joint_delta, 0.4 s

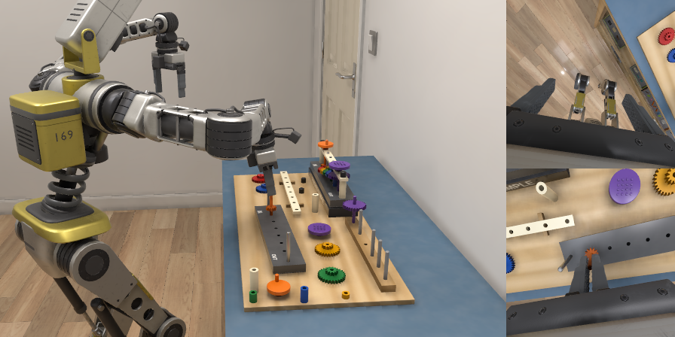R joints 54 91 -59 130 -102 84 78, 329 -378 106, 13 -10 -99, -62 -79 0, 6. L joints 114 35 -86 104 -67 102 -108, 387 116 290, 0 0 -100, 0 -100 0, 110. Torso joints 376. Base. Camera -598 -1260 610, 66 67 -33, 71 -70 -1

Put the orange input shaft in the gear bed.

R487496490498483484504494 B500500500
